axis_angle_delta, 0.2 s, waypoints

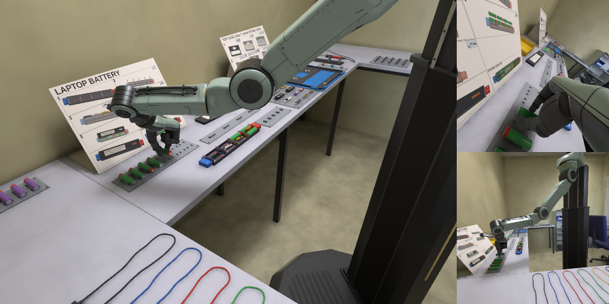R 600 -330 807, 4 -7 -100, -72 -69 2, 3, tips 19 40 148, 21 72 150, 8 53 80, -13 49 72. Base. Camera 509 555 1334, -13 -84 -54, -99 16 -2

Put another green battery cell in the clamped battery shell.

position: -2.1 -0.7 1.0; rotation: -0.03 0.02 1.00 5.2; gripper: 0.0; thumb: 0.1 1.5 -0.5; index: 0.2 -1.4 -0.4; middle: 0.0 0.0 -0.3; ring: 0.0 0.1 -0.2
base: 0.0 0.0 0.0
